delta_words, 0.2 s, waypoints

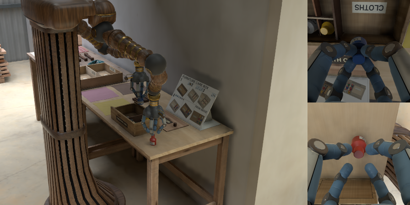R 9 1095 2152, 0 100 0, -98 0 22, 43, tips 0 -31 179, 31 0 179, 0 31 179, -31 0 179. L -86 1008 2530, 3 100 -6, -98 4 21, 19, tips 0 19 179, 19 1 179, 0 -19 179, -19 1 179. Base. Camera 2045, 0 39 92, 100 -1 0

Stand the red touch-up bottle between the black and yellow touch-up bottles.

R down 7 tipaway 0 close 1t500500500i500500500m500500500r500500500 L right 5 up 1 near 47 tipright 1 close 15t500487493i482501490m501516491r518502490 B500500500
